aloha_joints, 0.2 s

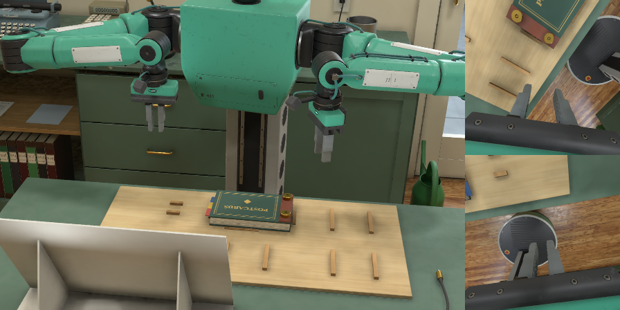R joints 90 43 -79 135 -82 98 82, 382 -141 154, -1 0 -100, 18 -98 0, 15. L joints 95 70 -84 135 98 -96 -173, 399 291 155, 0 0 -100, -86 -52 0, 36. Torso joints 588. Base. Camera 1910 500 915, -86 -24 -45, -28 96 2
[1.650, 1.217, -1.466, 2.359, 1.713, -1.675, -3.018, 0.33, 1.564, 0.749, -1.376, 2.358, -1.436, 1.709, 1.439, 0.14, 0.588, 0.000, 0.000, 0.000]

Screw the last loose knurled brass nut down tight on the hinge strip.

[1.287, 1.200, -1.051, 2.363, 1.679, -1.820, -3.017, 0.33, 1.555, 0.749, -1.377, 2.359, -1.446, 1.709, 1.439, 0.14, 0.591, 0.000, 0.000, 0.000]
